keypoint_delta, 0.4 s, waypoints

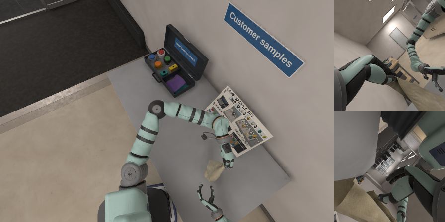R 204 1011 12, 13 8 99, -99 -1 13, 41, tips 13 13 104, 18 66 106, 3 66 105. L 266 800 101, 16 85 -50, -26 53 81, 0, tips 12 -33 105, 19 -39 104, 7 -41 106. Base. Camera 1207, -1 90 44, 100 2 0

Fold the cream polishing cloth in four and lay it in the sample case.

R496496516493502502502503500t500500500i500500500m500500500 L500500500t503477491i497513494m498508495 B500500500
